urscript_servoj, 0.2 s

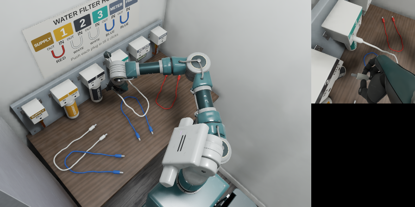R joints 106 41 -108 93 -96 80 -23, 623 -149 960, 36 45 -82, -5 -86 -50, 1, tips 15 35 106, 19 57 108, 6 45 62, -10 43 56, -22 42 51. Torso joints 641. Base. Camera 29 258 1916, 34 -45 -83, -71 -70 9
servoj([1.8508, 0.7075, -1.8896, 1.6281, -1.6759, 1.3910, -0.4060])
rq_move(252)
set_thumb([0.015, 0.035, 0.106])
set_index([0.019, 0.057, 0.108])
set_middle([0.006, 0.045, 0.062])
set_ring([-0.010, 0.043, 0.056])
set_little([-0.022, 0.042, 0.051])
set_torso([0.641])
set_base([0.000, 0.000, 0.0000])

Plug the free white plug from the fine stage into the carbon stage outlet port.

servoj([1.8492, 0.6971, -1.8880, 1.6087, -1.6619, 1.4019, -0.4113])
rq_move(255)
set_thumb([0.016, 0.042, 0.102])
set_index([0.020, 0.049, 0.103])
set_little([-0.021, 0.041, 0.051])
set_base([0.000, 0.000, 0.0003])
